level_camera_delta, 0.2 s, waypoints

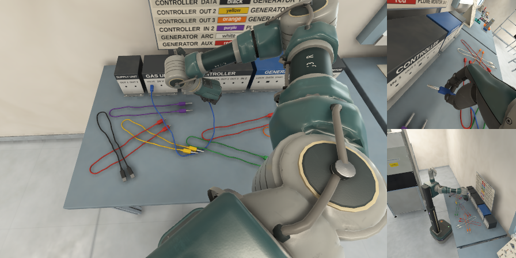R 60 552 450, 3 99 14, 99 -5 14, 7, tips 14 33 124, 24 55 126, 7 55 125, -10 41 57, -21 41 52. Base. Head -37 60. Camera 1440, 0 87 49, 100 0 0

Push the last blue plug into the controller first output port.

R500518500500510500493t502518493i498489496m499492496r500500500l500500500 B500500500 E500500
